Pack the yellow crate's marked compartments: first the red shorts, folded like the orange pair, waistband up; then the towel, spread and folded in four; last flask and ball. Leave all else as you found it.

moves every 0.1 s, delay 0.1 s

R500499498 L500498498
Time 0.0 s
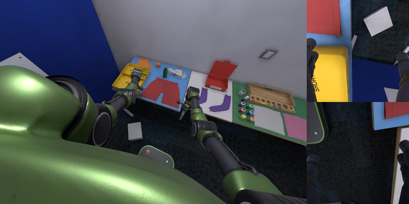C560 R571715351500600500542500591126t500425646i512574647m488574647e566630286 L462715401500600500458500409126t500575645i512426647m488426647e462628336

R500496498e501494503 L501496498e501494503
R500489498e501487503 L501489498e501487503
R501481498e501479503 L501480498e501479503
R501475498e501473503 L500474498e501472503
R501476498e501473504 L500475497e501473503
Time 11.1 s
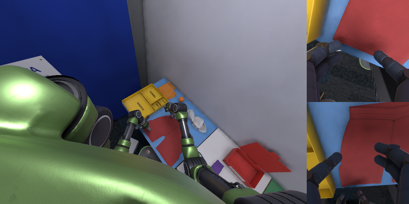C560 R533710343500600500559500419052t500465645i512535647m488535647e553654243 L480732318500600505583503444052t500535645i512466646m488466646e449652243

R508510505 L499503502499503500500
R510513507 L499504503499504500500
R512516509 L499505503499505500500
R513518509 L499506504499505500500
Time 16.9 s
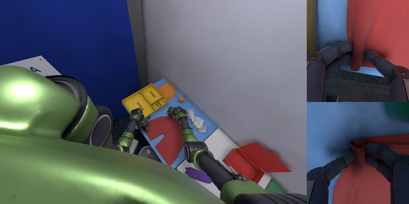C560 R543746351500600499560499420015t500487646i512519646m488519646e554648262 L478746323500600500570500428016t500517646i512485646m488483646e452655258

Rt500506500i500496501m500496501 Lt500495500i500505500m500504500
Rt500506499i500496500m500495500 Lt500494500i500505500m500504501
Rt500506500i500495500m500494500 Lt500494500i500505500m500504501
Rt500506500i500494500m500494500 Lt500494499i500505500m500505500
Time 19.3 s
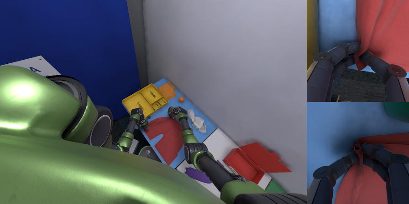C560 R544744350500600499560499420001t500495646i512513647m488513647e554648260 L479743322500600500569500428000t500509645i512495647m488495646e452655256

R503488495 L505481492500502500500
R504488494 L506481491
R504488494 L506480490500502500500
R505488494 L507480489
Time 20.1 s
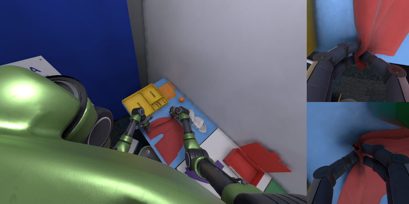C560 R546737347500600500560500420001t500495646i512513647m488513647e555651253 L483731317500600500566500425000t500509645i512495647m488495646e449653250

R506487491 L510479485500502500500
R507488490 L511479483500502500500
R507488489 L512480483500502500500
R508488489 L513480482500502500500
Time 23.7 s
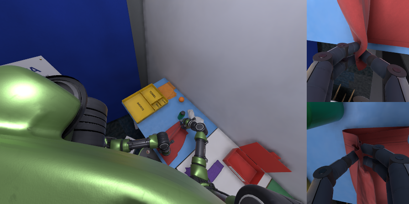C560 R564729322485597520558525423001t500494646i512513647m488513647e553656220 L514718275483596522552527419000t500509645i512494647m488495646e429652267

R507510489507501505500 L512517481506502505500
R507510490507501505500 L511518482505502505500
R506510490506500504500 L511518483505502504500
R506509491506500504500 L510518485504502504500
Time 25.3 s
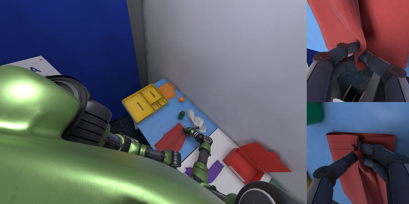C560 R568741311472588537553547429001t500494646i512513646m488513647e550655217 L522740257472588537541546421000t500509645i512494647m488495646e451655267

hold
hold
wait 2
R500499499500500499500t500522487i500484493m500482492 L500499499499500499500t500481490i500516492m500512494
R501498498499500499500t500504495i500497498m500496497 L500499498t500497496i500500497m500497498
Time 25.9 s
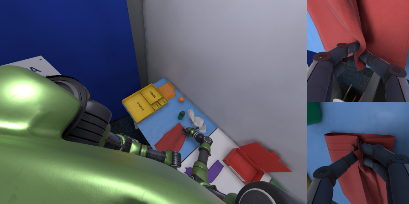C560 R568741310471588537553547429001t500494646i512513646m488513647e550655218 L522741257471588537540546421000t500509645i512494647m488495646e452655266

R501498497498500498500t500483499i500512500m500511499 L501498497498500498500t500515500i500483500m500481501
R502497497t500481500i500517501m500517500 L502498496498500498500t500522501i500482500m500480501
R502498496498500498500t500474500i500518500m500518500 L502497496498500498500t500523501i500477500m500478501
R502497495498500498500t500486500i500509500m500509500 L503497496498500498500t500511500i500487500m500488500
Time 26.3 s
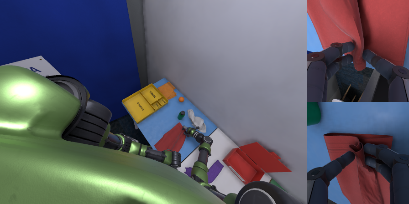C560 R569741310473589536554545429021t500482645i512521646m488521646e550655217 L523741256473589536541544420021t500520645i512482647m488482646e451655266

R502498495497500498500t500494500m500503500 L503498495498500498500m500494500
R503498494497500498500 L503498495497500498500i500499500
R503498494497500498500 L503499494497500498500
R503498494497500497500 L503498494496500497500
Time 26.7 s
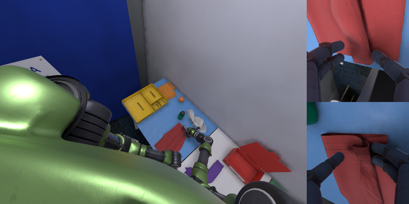C560 R570740309475591533555542428044t500469645i512530646m488530646e549655216 L524740255475591534542542419044t500531645i512470646m488470646e451655266

R504499493496500497500 L504498493496500497500
R504499493496500497500 L504498493496500497500
R505498493496500497500 L505499492496500497500
R505498492496500497500 L504499492496500497500
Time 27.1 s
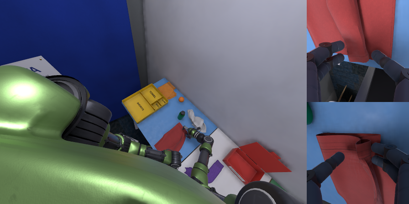C560 R571740307477593530556538426044t500469645i512530646m488530646e548655215 L525740253477593530543537418044t500531645i512470646m488470646e450655267

R505498492497500497500 L505499492496500497500
R505498492497500497500 L505499492496500497500
R505499492497500498500 L505499492496500496500
R505499491497500498500 L506499491496500496500
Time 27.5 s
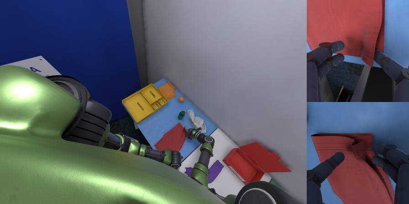C560 R573740304480594526557533425044t500469645i512530646m488530646e547655214 L527740250480595526544532416044t500531645i512470646m488470646e450655267

R505499491497500498500 L505499491495500496500
R505499491497500498500 L506500490495500497500
R506499490497500497500 L506500490495500497500
R506499490497500497500 L506499490495500497500
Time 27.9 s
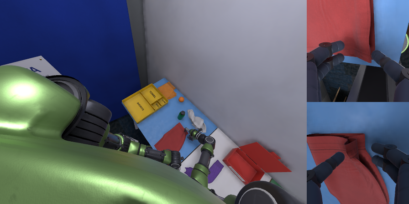C560 R575740302482596523557529424044t500469645i512530646m488530646e547655214 L529739248484596521545526415044t500531645i512470646m488470646e449655267

R506498490497500497500 L506499491496500496500
R506498491497500498500 L506499491496500496500
R506498491497500498500 L505499491496500496500
R506498491497500498500 L505499491495500496500
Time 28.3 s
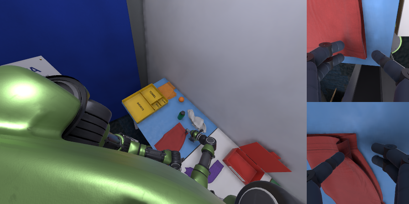C560 R577739299485597520558525423044t500469645i512530646m488530646e546655213 L532739245488598517546520414044t500531645i512470646m488470646e450655267

R506497491497500498500 L505499492495501496500
R506496491497500497500 L505498493495501497500
R506494491497500498500 L504496494495502497500
R506492491497500498500 L504493494495503497500
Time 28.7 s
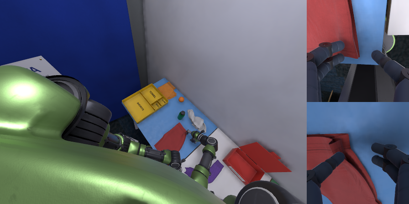C560 R579739296487598517559522422044t500469645i512530646m488530646e545655212 L533739242491599511546514412044t500531645i512470646m488470646e449655267

R507488492497500498500 L504490494495503496500
R507485492 L504487494495503496500
R507481493498500498500 L504485495496503497500
R507479493498500498500 L504483495496504497500
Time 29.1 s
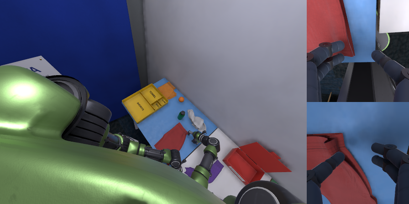C560 R582736293489598514559518421044t500469645i512530646m488530646e544654211 L535737240495600506544508410044t500531645i512470646m488470646e448655267

R507478493497500498500 L504482495496504497500
R507478493497500498500 L503482495495504497500
R505484495 L502486497
hold
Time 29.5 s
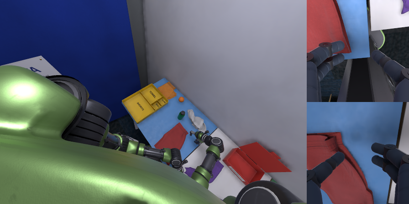C560 R584729291491599512559515421044t500469645i512530646m488530646e542654210 L537731239499600502540502408044t500531645i512470646m488470646e447655267

R500496498 L500496499
R500498499
hold
hold
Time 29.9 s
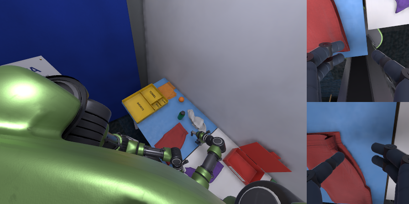C560 R585727290492599511560514421044t500469645i512530646m488530646e542654210 L537729238500600500539500408044t500531645i512470646m488470646e447655267

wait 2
L499500500
R498500501
hold
L499500500
R499499500
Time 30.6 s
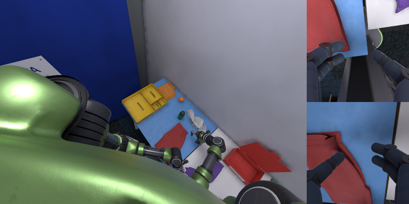C560 R585727291492599511560514421044t500469645i512530646m488530646e542654210 L537729238500600500539500408044t500531645i512470646m488470646e447655267

L499500500
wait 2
L499500505500502499500t500509500i500491500m500491500
L499500509501505499500t500515500i500485500m500485500
L498500515501508499500
L498500517501509499500t500507500m500492500
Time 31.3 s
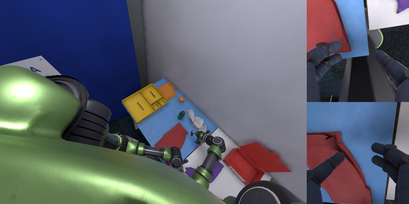C560 R585727291492599511560514421044t500469645i512530646m488530646e542654210 L537729240500600500537500407059t500539645i512463647m488463646e447655267

L498500520501511499500
L499499521501512500500
L499499523501513499500
L499499525501513499500
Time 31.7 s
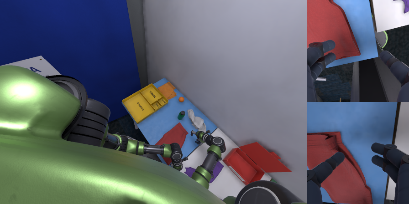C560 R585727291492599511560514421044t500469645i512530646m488530646e542654210 L536729246501600501527501404073t500546645i512456646m488455646e447655267

L499500526502514499500
L499500526502515499500
L499500526502516499500
L500499527502517499500
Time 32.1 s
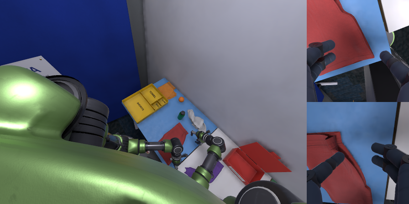C560 R585727291492599511560514421044t500469645i512530646m488530646e542654210 L536729254502600502512502401073t500546645i512455646m488455646e448655266

L500500527502517500500
L500500526502518500500
L501500526502518499500
L501499525502518499500
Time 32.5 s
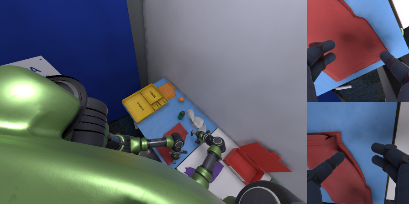C560 R585727291492599511560514421044t500469645i512530646m488530646e542654210 L536729262504600503494503400073t500546645i512455646m488455646e452655266

L501500524502518499500
L503499523502519500500
L503500523502519500500
L504501523503519500500
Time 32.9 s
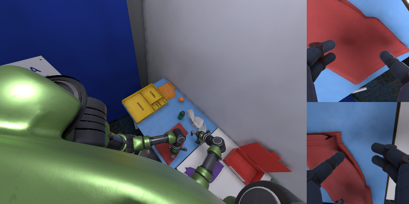C560 R585727291492599511560514421044t500469645i512530646m488530646e542654210 L537729270506600504474505404073t500546645i512455646m488455646e456655267

L504502523503519500500
L504503522503519500500
L505504521503518500500
L504505519503518500500
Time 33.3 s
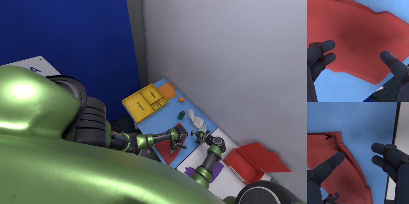C560 R585727291492599511560514421044t500469645i512530646m488530646e542654210 L539730277507600505455508411073t500546645i512455646m488455646e461655269

L504505518502518500500
L504506516502517500500
L503506514502517500500
L503507512503516500500
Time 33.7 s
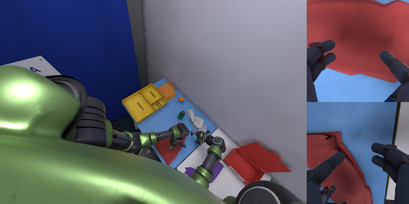C560 R585727291492599511560514421044t500469645i512530646m488530646e542654210 L540732284508599506438510422073t500546645i512455646m488455646e466654270

L502507509502515500500
L502508508502514500500
L502510506500511502500
L501513505498507504500
